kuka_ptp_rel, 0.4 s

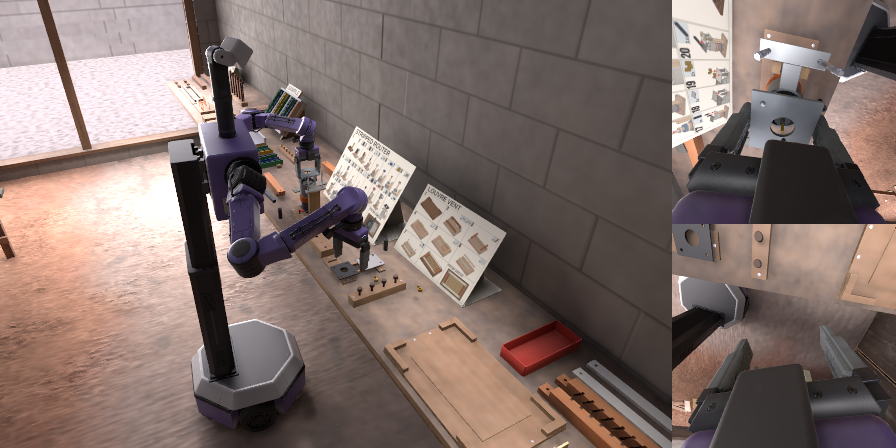R joints 140 116 57 120 22 145 102, 330 -500 263, 0 1 -100, 48 -87 -1, 94. L joints 68 65 111 129 -57 -118 20, 392 218 224, 0 0 -100, -99 -15 0, 81. Torso joints 810. Base. Camera -87 -1625 1131, 27 81 -52, 95 -32 -1

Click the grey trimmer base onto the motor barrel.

R: PTP_REL {A1 0.43, A2 -0.49, A3 -0.61, A4 -0.21, A5 0.16, A6 -0.11, A7 0.43}
L: PTP_REL {A1 -1.20, A2 -0.15, A3 -0.75, A4 -0.77, A5 -2.46, A6 1.80, A7 -1.60}
L: GRIP(71.3)
